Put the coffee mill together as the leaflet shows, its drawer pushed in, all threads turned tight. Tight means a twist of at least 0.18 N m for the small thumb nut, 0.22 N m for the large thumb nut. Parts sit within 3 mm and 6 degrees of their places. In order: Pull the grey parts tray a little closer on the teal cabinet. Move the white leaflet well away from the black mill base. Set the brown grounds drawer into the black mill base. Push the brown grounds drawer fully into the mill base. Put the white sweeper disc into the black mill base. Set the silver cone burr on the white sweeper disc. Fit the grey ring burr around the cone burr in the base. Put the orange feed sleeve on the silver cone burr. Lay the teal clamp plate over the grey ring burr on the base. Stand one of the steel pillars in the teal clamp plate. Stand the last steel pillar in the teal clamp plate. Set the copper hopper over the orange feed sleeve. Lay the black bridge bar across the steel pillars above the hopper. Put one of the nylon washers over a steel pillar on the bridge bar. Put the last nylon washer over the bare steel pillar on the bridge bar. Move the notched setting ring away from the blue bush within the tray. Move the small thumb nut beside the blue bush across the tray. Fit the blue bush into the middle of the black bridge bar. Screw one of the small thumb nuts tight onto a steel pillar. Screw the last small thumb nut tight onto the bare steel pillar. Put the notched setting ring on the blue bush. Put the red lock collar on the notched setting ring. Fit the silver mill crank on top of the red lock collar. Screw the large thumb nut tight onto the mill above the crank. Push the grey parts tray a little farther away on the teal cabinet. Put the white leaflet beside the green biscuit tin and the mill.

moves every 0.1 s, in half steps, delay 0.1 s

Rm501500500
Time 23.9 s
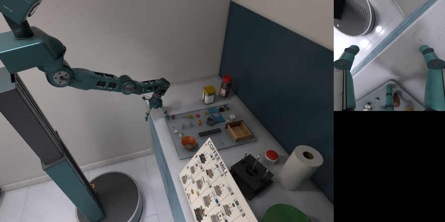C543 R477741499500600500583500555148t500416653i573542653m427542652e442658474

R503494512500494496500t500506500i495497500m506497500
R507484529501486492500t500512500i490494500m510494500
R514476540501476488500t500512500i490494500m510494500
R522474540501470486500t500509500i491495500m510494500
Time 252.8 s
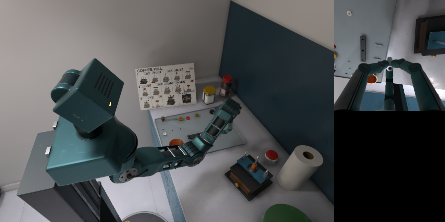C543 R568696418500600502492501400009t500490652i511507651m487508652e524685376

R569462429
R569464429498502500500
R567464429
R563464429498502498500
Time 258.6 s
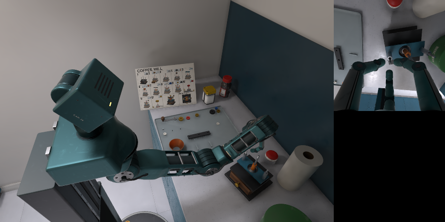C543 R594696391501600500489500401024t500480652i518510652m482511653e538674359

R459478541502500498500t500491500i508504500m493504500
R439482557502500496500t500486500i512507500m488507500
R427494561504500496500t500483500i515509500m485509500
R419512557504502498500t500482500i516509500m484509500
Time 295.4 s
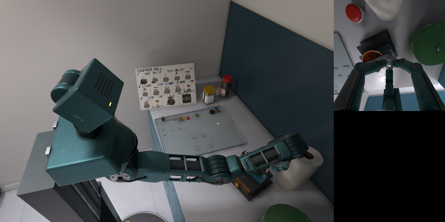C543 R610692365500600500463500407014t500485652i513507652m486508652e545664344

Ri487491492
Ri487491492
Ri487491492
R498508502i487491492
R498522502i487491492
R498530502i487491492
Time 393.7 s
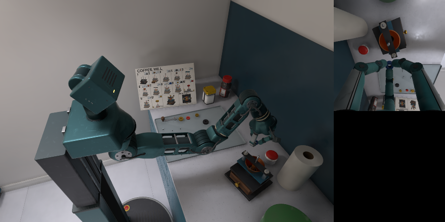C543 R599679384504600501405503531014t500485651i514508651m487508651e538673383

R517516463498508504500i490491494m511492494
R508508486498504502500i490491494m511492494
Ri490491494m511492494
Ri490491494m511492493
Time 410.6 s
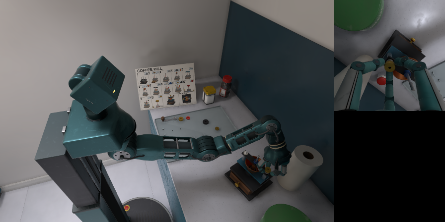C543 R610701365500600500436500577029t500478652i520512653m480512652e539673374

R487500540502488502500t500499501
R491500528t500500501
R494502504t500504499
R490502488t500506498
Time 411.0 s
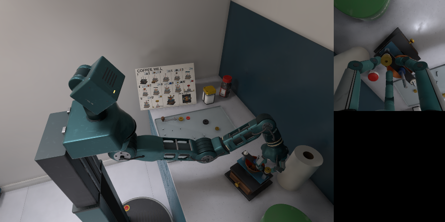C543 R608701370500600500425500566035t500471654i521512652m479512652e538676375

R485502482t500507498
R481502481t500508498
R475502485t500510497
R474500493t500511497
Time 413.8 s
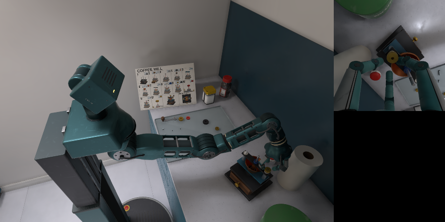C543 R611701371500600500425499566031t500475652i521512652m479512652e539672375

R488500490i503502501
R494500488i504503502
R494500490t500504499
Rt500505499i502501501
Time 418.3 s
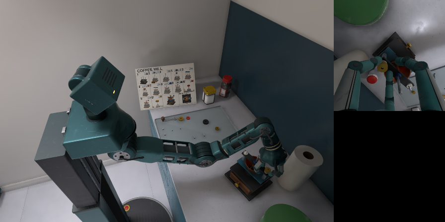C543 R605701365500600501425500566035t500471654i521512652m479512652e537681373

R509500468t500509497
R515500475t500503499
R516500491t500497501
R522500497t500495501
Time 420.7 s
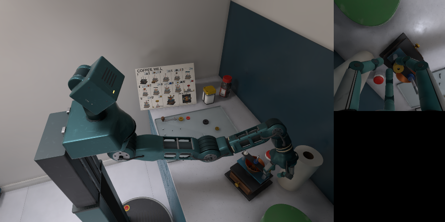C543 R614701363499600500425499566028t500476652i523513653m486508650e540669371

R495500532i495497499m496502501
R499502530i492496498
R505502524i490494497
R496502514i489494497
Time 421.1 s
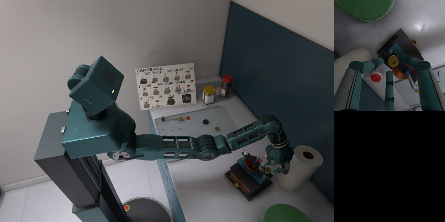C543 R612701368499600500425499566037t500475652i528516654m479512652e540670374

R474500509i489494496
R466500501
R480500493i500500499
R489500484t500501500i504502501
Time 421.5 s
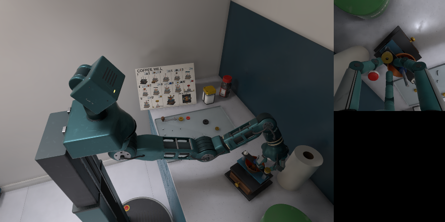C543 R609701371500600501425500566030t500474652i517510651m479512652e538676376

R487500476i505503502
R481500473t500503500
R477500477t500506498
R476500489t500508498
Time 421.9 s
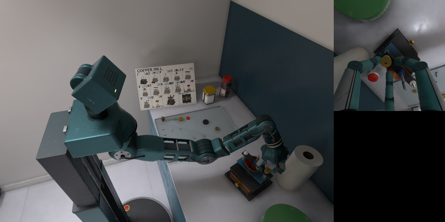C543 R608701368500600500425500566036t500470654i521512652m479512652e538678374

R478500499t500509497
R488502492t500509497
R501500472t500509497
R511500470
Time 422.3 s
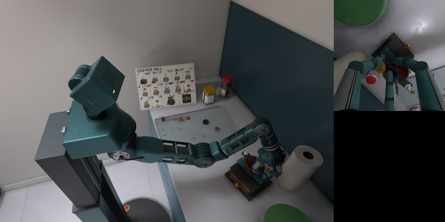C543 R604701364500600500425500566033t500475653i521512652m479512652e537682372

R515498483t500499500
R518500497t500496501
R524500499
R528500495t500497501m504497499
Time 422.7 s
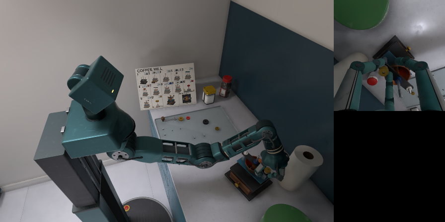C543 R605701362499600501425499566033t500478651i521512652m475514653e538679370

R526502489m506497499
R519502483m508496498
R513500482m509495497
R518498493m510494497
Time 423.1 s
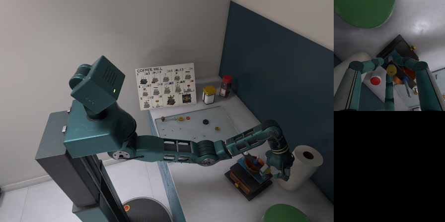C543 R611701361499600501425499566037t500475652i521512652m473516654e539674370

R527498515m511493496
R521500525m509495497
R505500522m501500500
R493500518m496502502
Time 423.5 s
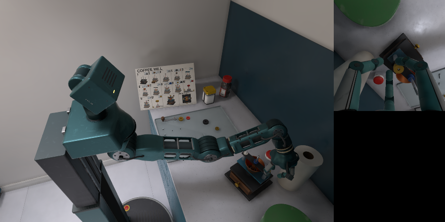C543 R615701362499600500425499566030t500475652i523513653m483510651e541667371

R489502522i498499499
R491500530i497498499
R495500532i495497499m498501500
R499502530i492495498
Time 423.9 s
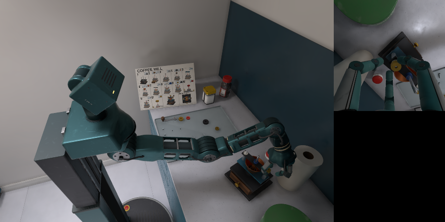C543 R613701365499600500425499566036t500475652i527516654m480512653e540670373

R505502524i490494497
R497502516i489494497
R474500511i489494496
R466500505i491495497
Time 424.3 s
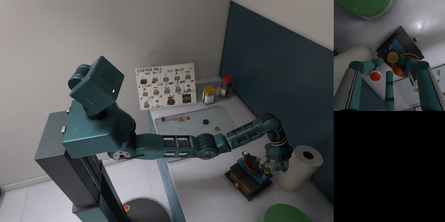C543 R612701371499600500425499566034t500475652i523514653m479512652e540671375

R478500503i500500501
Ri504502502
Rt500503499
Rt500504499i503502500
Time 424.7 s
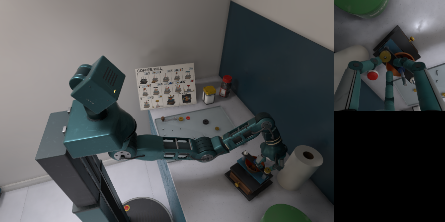C543 R608701372500600500425500566032t500472653i518510652m479512652e538677376

R496500492t500505499i502501500
R496500486
R493500480t500505499
R487500474t500505499
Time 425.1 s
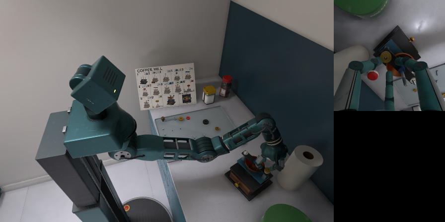C543 R609701371500600501425500566034t500474653i521512652m479512652e538677376

R481500475
R475502479t500507498
R474502487t500509497
R476500499
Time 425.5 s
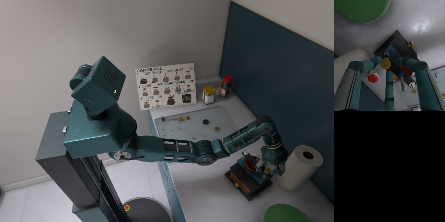C543 R607701366500600501425500566035t500471654i521512652m479512652e538679373

R486500492t500509496
R499500476t500509496
R511500474
R516500485t500499501
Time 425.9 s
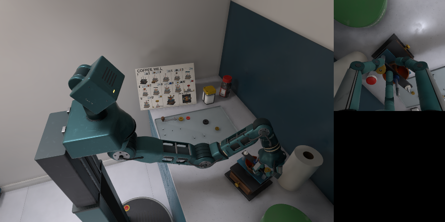C543 R604701363500600500425499566030t500480651i521512652m478512652e537681371

R518500497t500495502
R524500499t500494502
R528500497m503498499
R528500489t500498501m505497499
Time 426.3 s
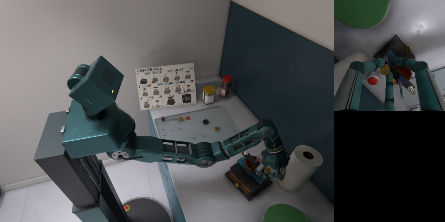C543 R607701362499600501425499566034t500477652i521512652m475515653e538678370

R521500483m506496498
R513500482m508496498
R514498494m508495497
R522498513m509495497
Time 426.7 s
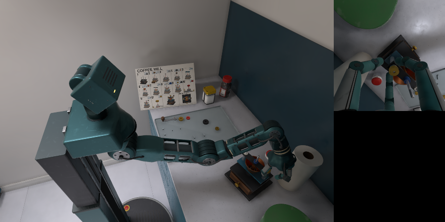C543 R612701360499600501425499566036t500475653i521512652m474515654e540673369

R519500523m507496497
R503500520m500500501
R491500516m497502501
R487502522
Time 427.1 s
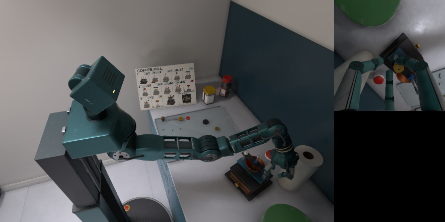C543 R615701363499600500425499566031t500475653i523513653m482510651e541668371

R489500530
R491500534i497498499
R499500534
R507502524i492496498
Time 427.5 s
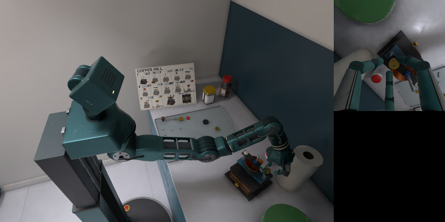C543 R612701367499600500425499566036t500475653i527515654m479512652e540671373

R498502514i492495498
R476500507i492495497
R468500501i494497498
R482500491i501500500
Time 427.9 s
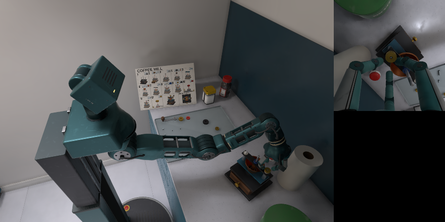C543 R610701371500600500425500566031t500475653i520511652m479512652e539674376

R491500484i503502501
R489500476t500503499
R483500475
R477500477
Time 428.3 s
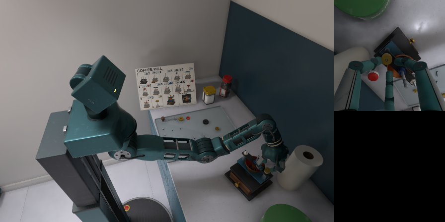C543 R609701369500600501425500566034t500472654i520512652m479512652e538677374

R471500483t500506498
R474500495t500508497
R496500502
R530500501t500507498
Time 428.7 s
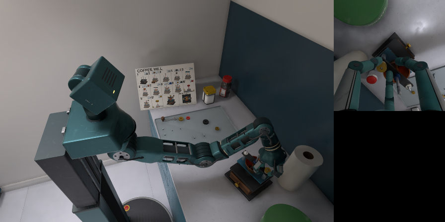C543 R604701365500600501425500566034t500473653i521512652m479512652e537681372

R540500501500488500500
R524500503500464500500
R506500502500448500500t500501500
R498498498500442498500t500497501
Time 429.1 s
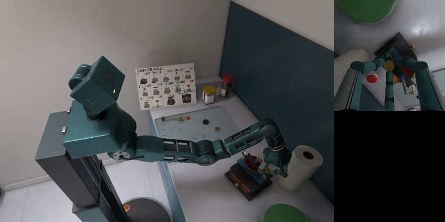C543 R609701365499600500418499557030t500479651i521512652m479512652e538677371

R498500496500454498500t500496501
hold
hold
hold
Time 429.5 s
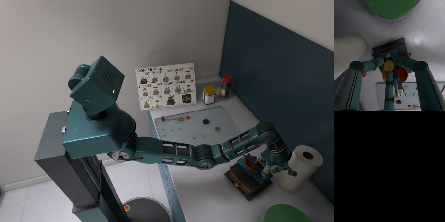C543 R609701365500600500404500529032t500476652i521512652m479512652e537680369

R500500502500500500500
R500498500t500504500i496498500m503498500
hold
R502500498t500504500i496498500m503498500
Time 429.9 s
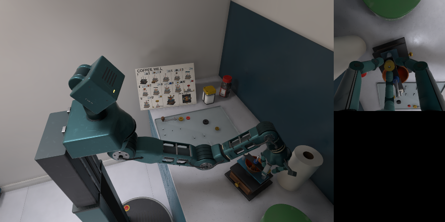C543 R609701365500600500404500529031t500476652i521512652m479512652e538680369

R502502498500502500500t500504500i496498500m504498500
Rt500504500i496498500
R500500500500502500500t500504500i501500500m499500500
Rt500501500i499499499m501499499
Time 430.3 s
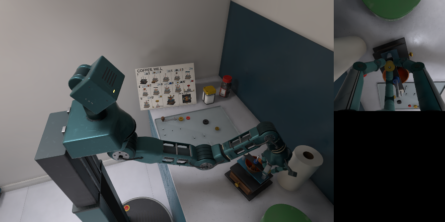C543 R610701365500600500404500529023t500481652i517510653m482510653e538680369

R500500500500502500500t500509495i487492493m513492493
R500500500500518500500t500518490i475486485m525486485
R500500500500548500500t500524486i469482478m532482478
R500498500500568500500
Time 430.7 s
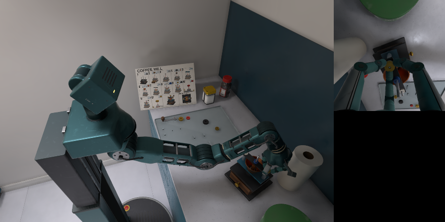C543 R610701365500600500406500535019t500483651i515509652m483510652e538679369

R500498500500574500500m530483479
R500498500500574500500t500522487
R502498500500574500500
R502498500500558500500
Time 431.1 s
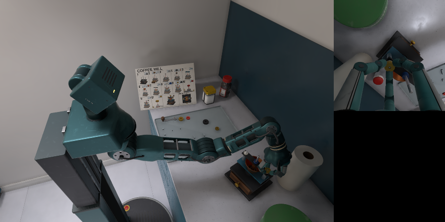C543 R609701365500600501438499578018t500484651i515509652m484509652e539673373

R502498500498528500500
hold
hold
R500498500t500517491i477487485m523487486
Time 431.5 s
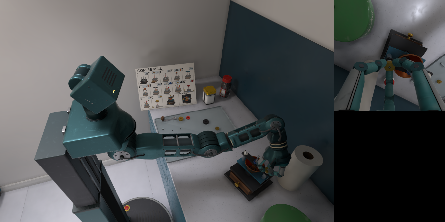C543 R609701365499600500460500592018t500484651i515509652m484509652e541666375

R500498502t500506497i491495496m509495496
Rt500499500i501500500m499500500
R500498504502492500500t500499500
R498500504502466500500t500499500i501501500m499501500
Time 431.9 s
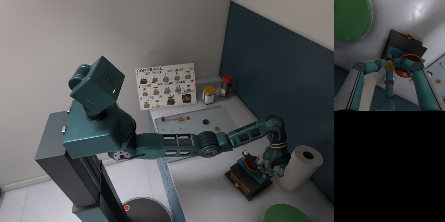C543 R609701365499600500460500592020t500483652i516509652m483510652e541666375

R498500502500440500500t500499499i501501499m498501499
R500500500500426500500t500498499i503502499m497502500
R500500500500424500500t500498499
R500500500500426500500i502501500m499501500
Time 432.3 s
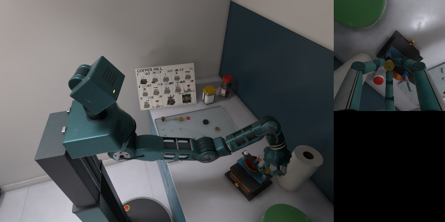C543 R609701365499600500428499570026t500479652i518510652m481511652e539674373

R500500500500430498500t500498500
R500502498500456498500t500498501i501501501m499500501
R500500498502484500500t500498501
hold
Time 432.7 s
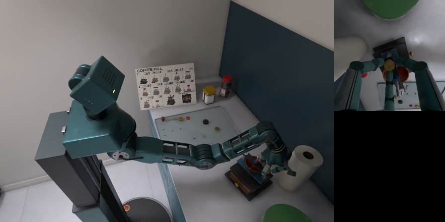C543 R609701365500600499404500529030t500477651i520512652m480512652e538680369

hold
R498502500500502500500t500502500i498499500m503498500
Rt500504500i496498500m505497500
R500500500500502500500
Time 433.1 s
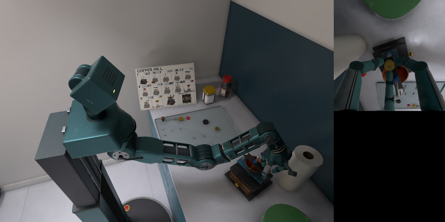C543 R609701365500600500404500528031t500476652i521512652m479512653e538680368

Rt500504500i496498500m505497499
R500500500500502500500t500504500i496498500m505497499
Rt500499500i499500500m501499499
R500500500500502500500t500509496i488493494m513493494
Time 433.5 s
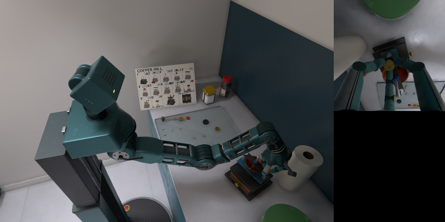C543 R609701365500600500404500530023t500480653i517510653m483510653e538680369

R500500500500508500500t500518490i477487485m524486485
R500500500500532500500t500525486i470483478m531482477
R500498500500560500500t500522488i473485481m527484480
R500498500500574500500t500523487i471483479m529483478
